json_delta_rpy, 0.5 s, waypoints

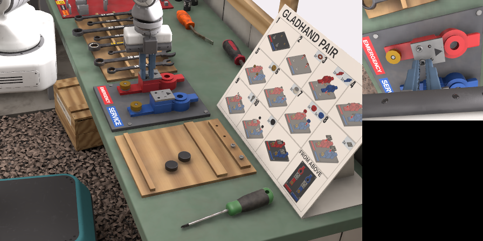R 395 -241 68, 1 0 -100, 100 2 1, 9. Base. Camera 193 -1447 775, 20 80 -57, 98 -20 5

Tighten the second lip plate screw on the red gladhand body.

{"arm": {"position": {"x": -5.5, "y": 1.0, "z": -0.3}, "rotation": {"roll": 0.0, "pitch": 0.4, "yaw": -53.6}, "grip": 0.22}, "base": {"forward": 0.2, "left": 0.0, "turn_left": 0.0}}
